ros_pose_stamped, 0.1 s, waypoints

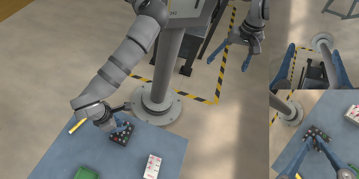R 598 -335 80, -10 32 -94, 95 30 0, 9. L 416 120 230, 0 0 -100, -37 -93 0, 124. Camera 860 -294 734, -56 4 -83, 7 100 0
right_pose: {position: {x: 0.5981, y: -0.3349, z: 0.0798}, orientation: {x: -0.584, y: -0.793, z: -0.101, w: 0.141}}
right_gripper: {position: 0.0089}
left_pose: {position: {x: 0.4159, y: 0.1204, z: 0.2299}, orientation: {x: 0.982, y: -0.189, z: 0.000, w: 0.000}}
left_gripper: {position: 0.1240}

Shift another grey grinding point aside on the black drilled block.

right_pose: {position: {x: 0.5982, y: -0.3349, z: 0.0748}, orientation: {x: -0.590, y: -0.789, z: -0.102, w: 0.141}}
left_pose: {position: {x: 0.4163, y: 0.1197, z: 0.2299}, orientation: {x: 0.982, y: -0.189, z: 0.000, w: 0.001}}
